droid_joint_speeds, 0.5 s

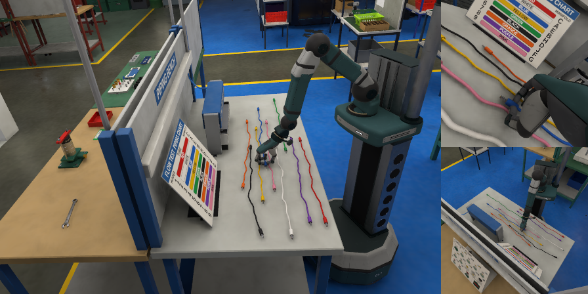R joints 10 40 127 -26 15, 538 -62 -2, 6 15 -99, 93 -37 0, 1, tips 18 34 105, 18 58 108, 7 43 67. Torso joints 680. Base. Camera 1118 1064 964, -25 -79 -55, -93 36 -9

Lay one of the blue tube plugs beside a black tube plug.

[-0.16, -0.09, -0.06, 0.14, 0.12, 1.00, 0.004, 0.027, -0.018, 0.005, -0.025, -0.018, 0.000, 0.002, -0.007, 0.000, 0.000, 0.000, 0.000]
